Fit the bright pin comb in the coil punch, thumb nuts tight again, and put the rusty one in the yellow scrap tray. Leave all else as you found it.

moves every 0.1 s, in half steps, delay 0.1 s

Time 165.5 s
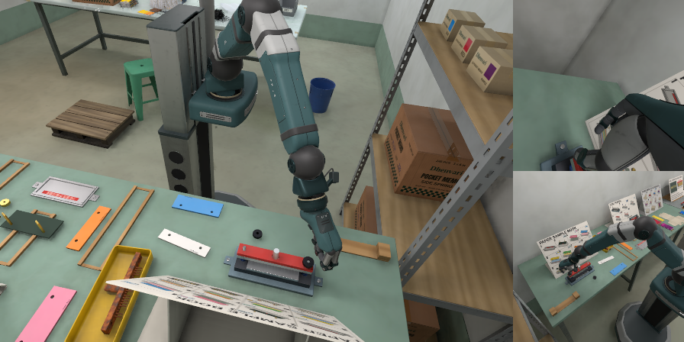C543 R544655349500600500537500407022t521522624i515574625m507544574e503550441

R422496569501508502500
R421504572503510501500
R421506573503510501500
R421508573500510500500
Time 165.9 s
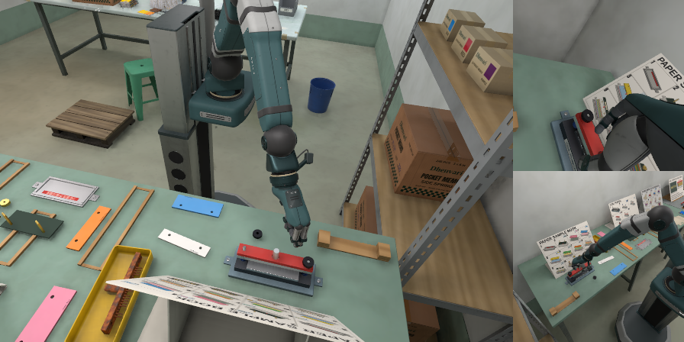C543 R528655364500600500531500405024t516520625i515574625m507544574e496541450

R419508572500512500500
R428522564503510501500
R447550547503508501500
R468564526
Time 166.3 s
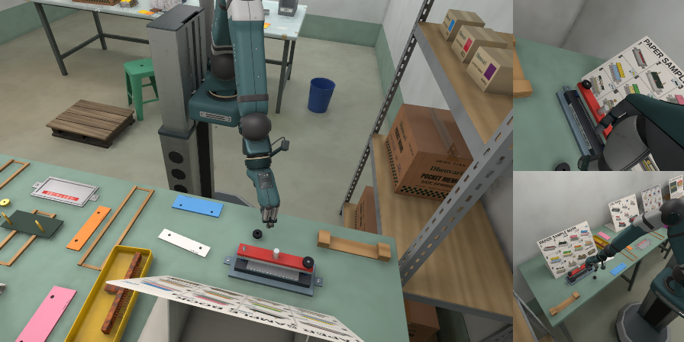C543 R514660377500600500523500403024t516520625i515574625m507544574e491537455

R486556508
R495534503
R498514501500500500500
R498504501
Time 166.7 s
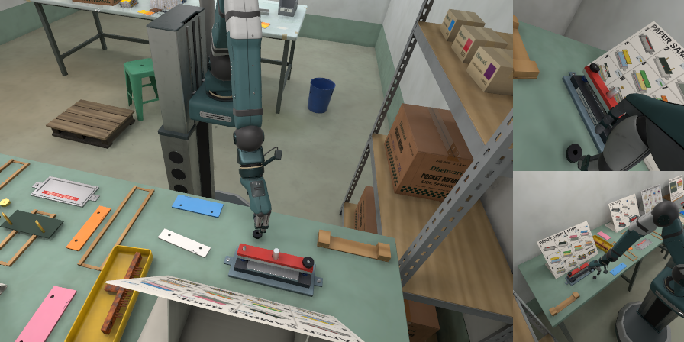C543 R512668378499600500523501403024t516520625i515574625m507544574e492540450

hold
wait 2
R500522500
R498542501
R500548500
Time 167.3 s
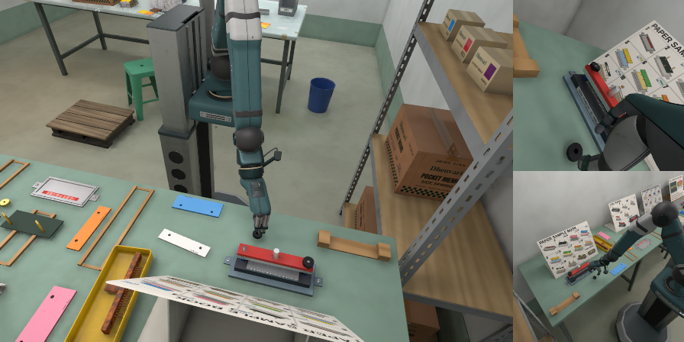C543 R512671378499600500523500403024t516520625i515574625m507544574e492543447

R500540500
R500534500
R498528501
R500516500
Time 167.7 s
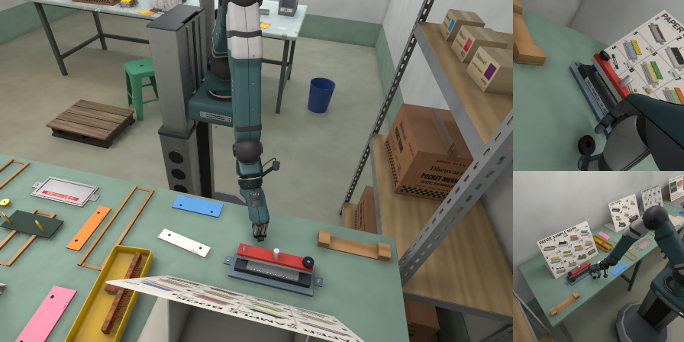C543 R512679378499600501523501403024t516520625i515574625m507544574e494547441

hold
hold
Rt500506500i500496500
hold
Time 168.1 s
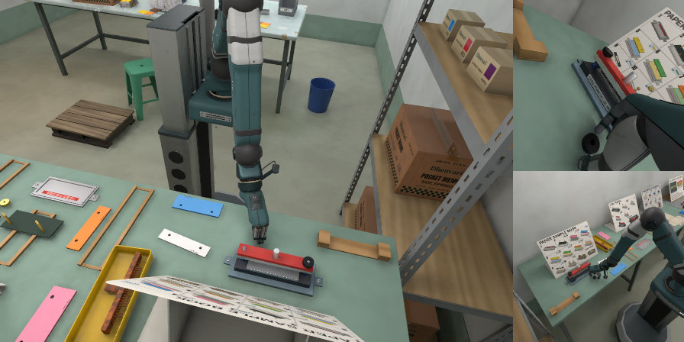C543 R512681378499600500523500403023t516521625i515573625m507544574e494548441

Rt500506500i500496500
Rt500505500i500496500
Rt500504500i500496500
Rt500505500i500496500
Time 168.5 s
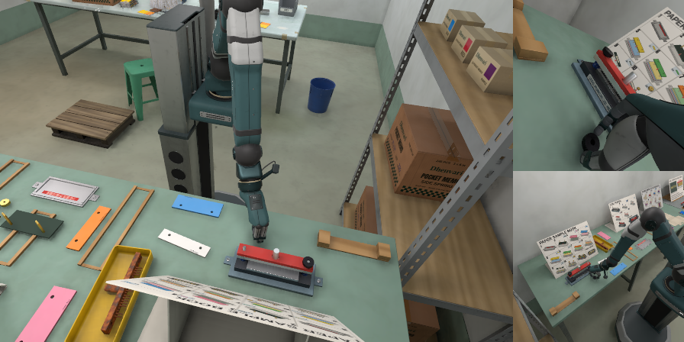C543 R512681378499600500523500403014t516527625i515569625m507544574e494548441

Rt500501500i499500500
Rt500505498i501496499m500500499
Rt500509497i501492498m500500497
Rt501511497i502489497
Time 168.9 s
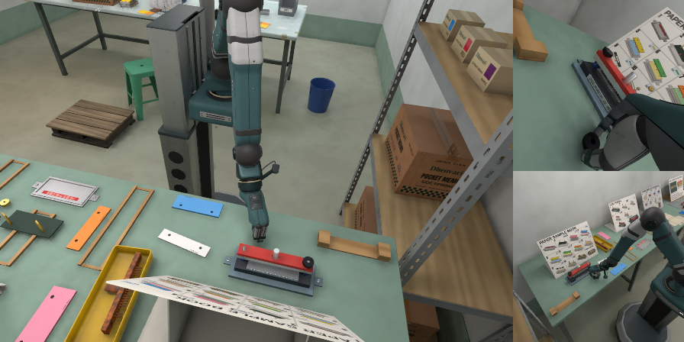C543 R512681378499600500523501403011t516530624i515568625m507544572e494548441

Ri501489497m500500497
Rt500511497i501488497m500500497
R500498500m500500497
R500480500m500500497
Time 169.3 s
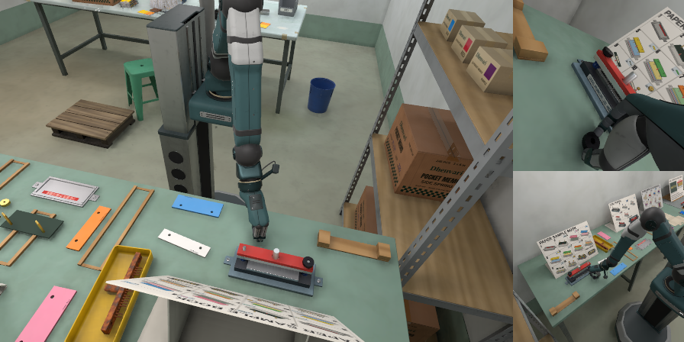C543 R512681378499600500523500403011t515530624i515567625m507544569e494548441

R500462500t501512497m500500497
R500456500m500500497
R500464500m500500497
R500480500
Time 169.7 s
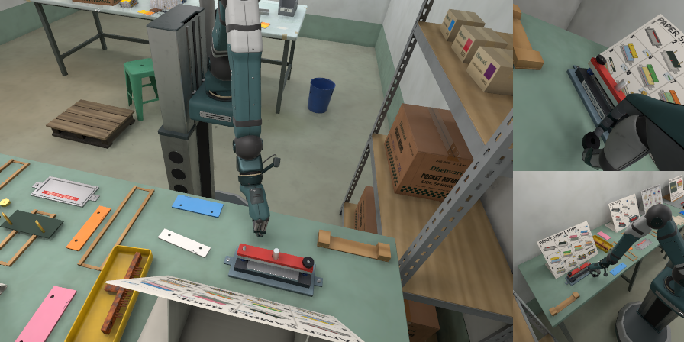C543 R512672378499600500523500403010t515530624i515567625m507544565e493543446

Rm500501498
hold
hold
hold
R500472500
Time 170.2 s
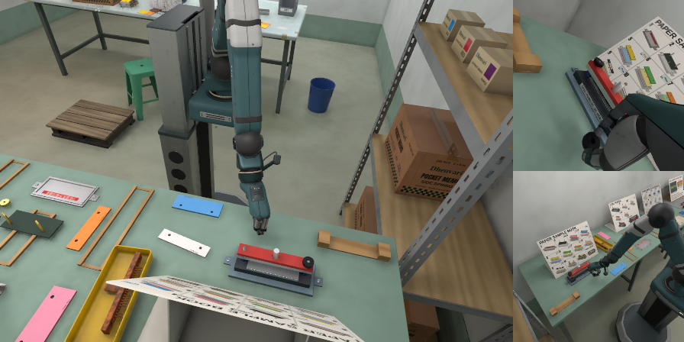C543 R512672378499600501523501403011t515530624i515567625m507545563e492542447

R498442496500502500500
R491420480500504500500
R481420458500506500500
R472444429500510500500
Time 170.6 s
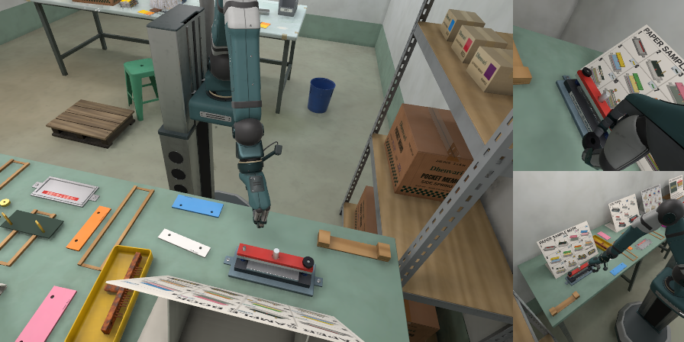C543 R510658374500600500520500402011t515530624i515567625m507545563e490536455

R464476411500512500500
R463498414500510500500
R469506433500508500500
R481514463
